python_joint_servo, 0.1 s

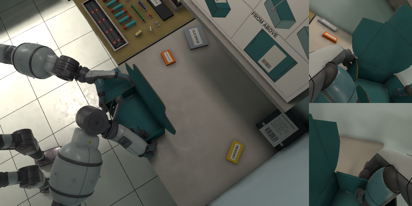R joints 57 33 -46 110 3 -105 124, 737 -207 40, 43 14 -89, 25 -97 -4, 10, tips 23 50 148, 29 77 152, 6 83 152. L joints 35 29 -35 110 24 -27 84, 688 -20 44, 23 -90 -36, -97 -24 0, 119, tips 21 19 148, 30 -143 145, 6 -139 150. Torso joints 465. Base. Camera 753 -397 934, 6 33 -94, 94 -34 -6
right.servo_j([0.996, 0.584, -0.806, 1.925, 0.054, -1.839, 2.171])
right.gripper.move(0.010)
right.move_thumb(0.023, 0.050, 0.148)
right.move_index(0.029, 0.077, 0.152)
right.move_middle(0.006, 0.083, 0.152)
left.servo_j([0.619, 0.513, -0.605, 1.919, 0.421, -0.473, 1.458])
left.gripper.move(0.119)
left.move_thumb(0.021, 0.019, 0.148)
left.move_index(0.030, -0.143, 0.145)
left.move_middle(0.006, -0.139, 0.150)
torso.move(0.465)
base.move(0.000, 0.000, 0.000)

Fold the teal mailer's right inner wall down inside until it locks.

right.servo_j([0.995, 0.586, -0.802, 1.925, 0.057, -1.834, 2.168])
right.gripper.move(0.000)
right.move_thumb(0.024, 0.062, 0.143)
right.move_index(0.029, 0.060, 0.146)
right.move_middle(0.006, 0.080, 0.151)
left.servo_j([0.620, 0.512, -0.606, 1.917, 0.419, -0.471, 1.456])
left.move_thumb(0.022, 0.011, 0.150)
left.move_index(0.030, -0.139, 0.146)
left.move_middle(0.007, -0.135, 0.151)
